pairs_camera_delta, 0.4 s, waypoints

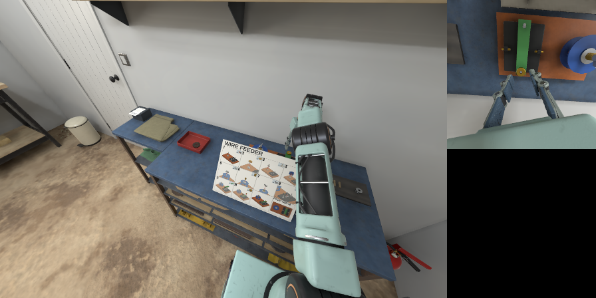R 403 -16 878, 1 70 71, -100 -6 6, 42. Base. Camera 1542, 0 -70 -71

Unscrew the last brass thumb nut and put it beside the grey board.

position x=+1 y=+29 z=+30 rotation rx=+0.2 ry=-0.1 rz=-0.1 | base forward=+0 left=+0 turn_left=+0.0
